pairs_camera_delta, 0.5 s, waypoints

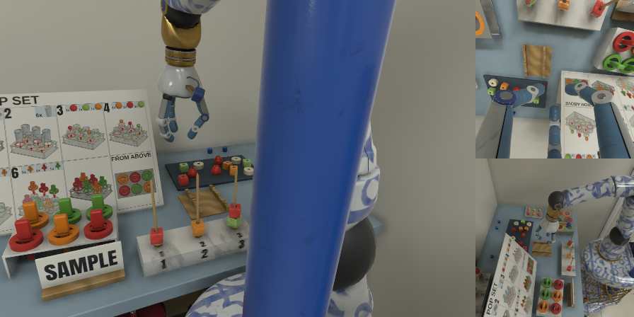R -131 -59 703, -12 86 49, -99 -10 -7, 39, tips 0 -27 147, 24 14 146, -24 13 146. Base. Camera 438, 5 -92 -40

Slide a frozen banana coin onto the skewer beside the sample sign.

position x=+14 y=-11 z=+194 rotation rx=-3.1 ry=-3.1 rz=-2.6 grip=+1 thumb thumb_x=+0 thumb_y=+0 thumb_z=+0 index index_x=+0 index_y=+0 index_z=+1 middle middle_x=+0 middle_y=+0 middle_z=+0
